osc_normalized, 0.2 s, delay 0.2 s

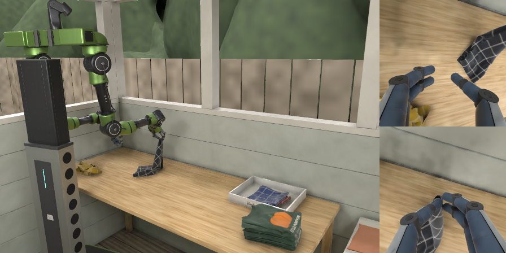R 563 -325 1028, 61 -5 -79, 11 -98 14, 0, tips 0 -9 147, 12 8 148, -12 6 149. L 489 -18 986, 18 -36 -91, -31 -90 30, 30, tips 0 24 145, 12 -23 147, -12 -23 146. Base. Camera -1321 -1398 1659, 88 40 -25, 40 -91 -2

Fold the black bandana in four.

[-0.015, 0.016, 0.099, -0.065, -0.059, 0.077, 1.00, 0.000, 0.000, 0.000, 0.000, 0.000, 0.000, 0.000, 0.000, 0.000, -0.006, -0.003, -0.016, -0.044, -0.071, -0.096, 0.53, 0.000, 0.000, 0.000, 0.000, 0.000, 0.000, 0.000, 0.000, 0.000, 0.000, 0.000, 0.000]
